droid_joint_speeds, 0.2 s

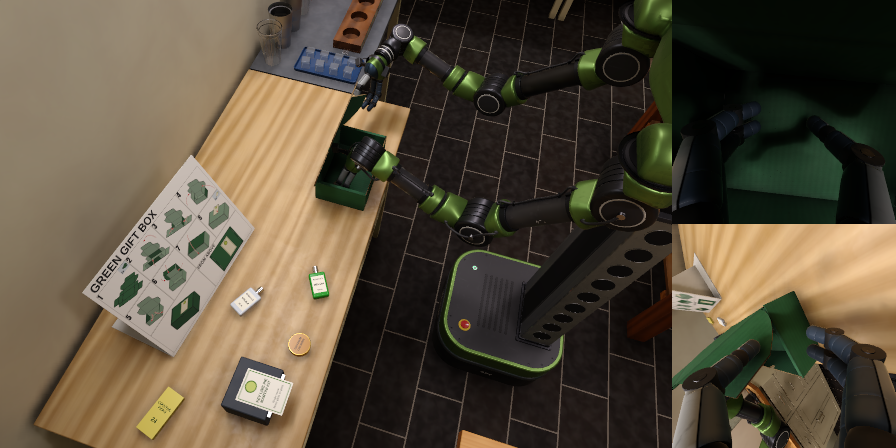R joints 14 38 67 82 -86 115, 724 -174 989, 14 68 -72, -37 -64 -67, 51, tips 0 -35 146, 12 32 147, -12 33 146. L joints -12 32 77 32 -82 97, 718 49 882, 37 6 -93, 1 -100 -6, 50, tips 0 34 145, 12 -33 147, -12 -33 146. Torso joints 577. Base. Camera 492 935 2089, 14 -51 -85, -95 -30 3

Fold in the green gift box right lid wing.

[-0.10, -0.38, 0.65, -0.18, 0.04, -0.29, 0.61, 0.000, 0.000, 0.000, 0.000, 0.000, 0.000, 0.000, 0.000, 0.000, 0.00, 0.00, -0.01, 0.00, 0.00, 0.00, 0.60, 0.000, 0.000, 0.000, 0.000, 0.000, 0.000, 0.000, 0.000, 0.000, 0.000, 0.000, 0.000, 0.00]
